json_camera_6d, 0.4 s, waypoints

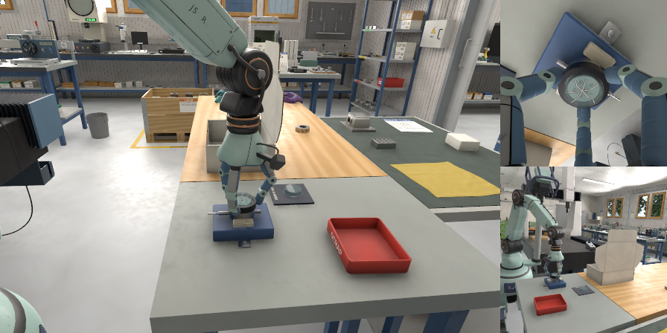R -17 68 605, -3 91 42, -98 7 -20, 50, tips 0 -33 146, 29 17 146, -28 17 146. Base. Camera 376, 2 -91 -41
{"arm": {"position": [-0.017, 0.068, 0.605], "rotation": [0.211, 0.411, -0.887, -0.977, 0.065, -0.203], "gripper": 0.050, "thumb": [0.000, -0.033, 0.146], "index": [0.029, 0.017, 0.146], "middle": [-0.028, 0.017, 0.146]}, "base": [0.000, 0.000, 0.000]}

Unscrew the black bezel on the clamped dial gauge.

{"arm": {"position": [-0.017, 0.066, 0.604], "rotation": [0.386, 0.392, -0.835, -0.922, 0.139, -0.361], "gripper": 0.036, "thumb": [0.000, -0.017, 0.140], "index": [0.010, 0.004, 0.137], "middle": [-0.009, 0.006, 0.137]}, "base": [0.000, 0.000, 0.000]}
